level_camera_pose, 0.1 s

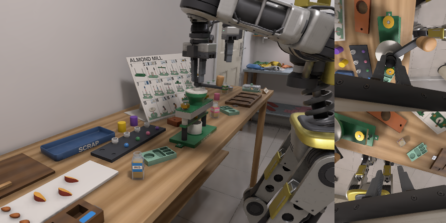R 243 102 1008, 0 100 0, 5 0 100, 34. L 107 156 861, 0 100 0, 68 0 -73, 21. Base. Camera 1193, 0 31 95, 100 0 0
R561526502500600500505500600034 L527539465500600500568500427021 B500500500

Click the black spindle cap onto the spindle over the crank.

L527540465500600499568499427000
